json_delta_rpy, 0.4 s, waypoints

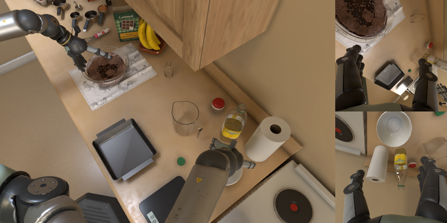R 342 -716 268, 44 -27 -85, 35 93 -12, 126, tips 0 -74 145, 23 73 147, 0 73 147, -23 73 147. L 671 -117 276, 16 -43 -89, 6 -89 44, 126, tips 0 76 145, 23 -74 147, 0 -74 147, -23 -74 147. Camera 40 -561 1044, 49 10 -87, 17 -99 -2

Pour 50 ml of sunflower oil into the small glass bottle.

{"right": {"position": {"x": 47.9, "y": 16.6, "z": -28.6}, "rotation": {"roll": -5.1, "pitch": -14.6, "yaw": -7.9}, "thumb": {"thumb_x": 0.0, "thumb_y": 0.0, "thumb_z": -0.1}, "index": {"index_x": 0.0, "index_y": -1.0, "index_z": 0.0}, "middle": {"middle_x": 0.0, "middle_y": -1.0, "middle_z": 0.0}, "ring": {"ring_x": 0.0, "ring_y": -1.0, "ring_z": 0.0}}, "left": {"position": {"x": 56.9, "y": -49.5, "z": -24.6}, "rotation": {"roll": -12.6, "pitch": -4.2, "yaw": 3.2}}}
